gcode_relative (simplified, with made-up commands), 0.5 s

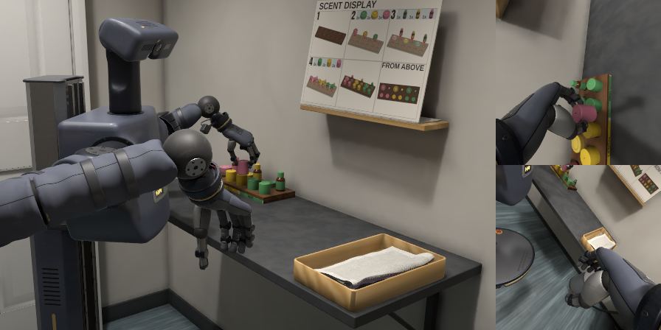R 304 -323 973, 0 0 -100, 39 92 0, 62, tips 15 9 125, 21 85 125, 4 85 126, -13 86 122, -27 88 109. L 256 590 912, 5 32 -95, -99 16 0, 32, tips 15 -25 124, 24 -72 126, 6 -72 125, -10 -43 56, -22 -42 51. Base. Camera 436 -1190 1342, -9 97 -24, 100 9 1

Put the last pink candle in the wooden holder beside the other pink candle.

T1 G91 G1 X0.0 Y0.0 Z0.0 A0.0 B0.0 C0.0 S62.3
T2 G91 G1 X-49.3 Y59.7 Z0.2 A-0.7 B0.0 C3.7 S17.3
